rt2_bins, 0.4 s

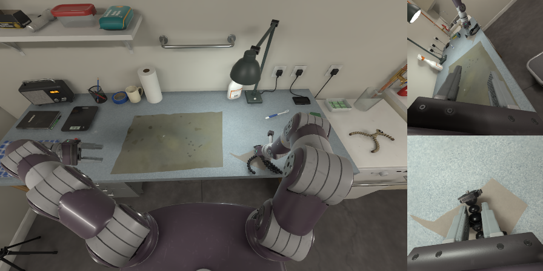R 474 -324 38, 48 2 -88, -1 -100 -3, 26. L 378 428 229, 8 -94 -32, -60 21 -77, 50. Camera 16 -1 848, 58 -2 -81, -3 -100 0

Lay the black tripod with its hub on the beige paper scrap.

0 128 128 126 128 128 128 254 128 128 128 128 128 128 119
